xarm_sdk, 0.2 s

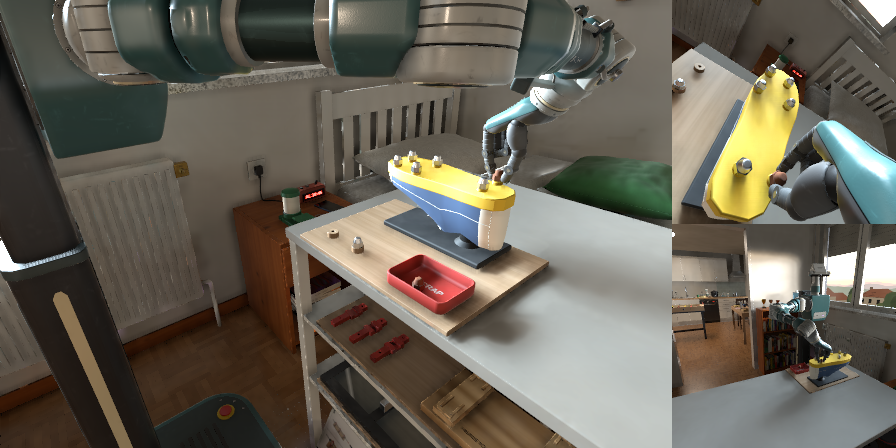R 568 -337 161, 0 0 -100, 20 98 0, 5, tips 15 33 124, 16 60 126, 7 45 62, -10 42 56, -22 42 51. Base. Camera -50 -673 397, 54 71 -45, 79 -62 -4
arm.set_servo_cartesian([568.5, -336.5, 161.2, -179.8, 0.0, 168.5])
arm.set_gripper_position(40)
arm.move_thumb(15.1, 33.1, 124.4)
arm.move_index(15.7, 60.2, 126.0)
arm.move_middle(6.8, 45.1, 62.4)
arm.move_ring(-9.7, 42.5, 55.8)
arm.move_little(-22.1, 42.1, 51.0)
base.move(0.0, 0.0, 0.0)

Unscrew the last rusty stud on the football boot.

arm.set_servo_cartesian([568.3, -336.7, 161.2, -179.9, -0.1, 196.5])
arm.set_gripper_position(0)
arm.move_thumb(16.0, 48.2, 119.6)
arm.move_index(18.9, 41.1, 119.0)
arm.move_middle(6.7, 45.1, 62.3)
arm.move_ring(-9.9, 42.0, 56.3)
arm.move_little(-21.8, 42.1, 51.0)
base.move(0.0, -0.2, 0.0)
